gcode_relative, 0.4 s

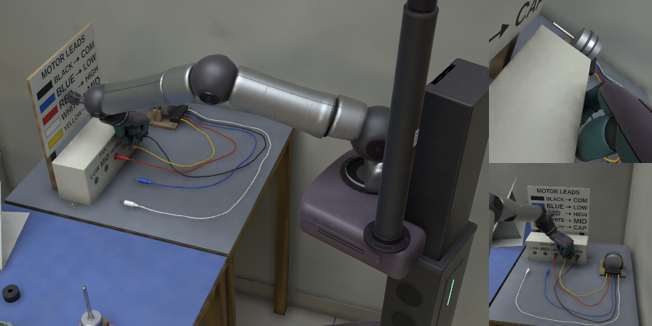R 706 114 59, 2 0 -100, 23 -97 0, 3, tips 11 40 122, 23 59 125, 3 58 124, -10 43 56, -22 41 51. Base. Camera -472 1088 1157, 50 -61 -62, -78 -62 -1

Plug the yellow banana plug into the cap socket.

G91 G1 X-9.9 Y-7.6 Z-0.4 A0.0 B0.0 C0.0 S0.0
M100 (base) 0.3 0.1 0.0
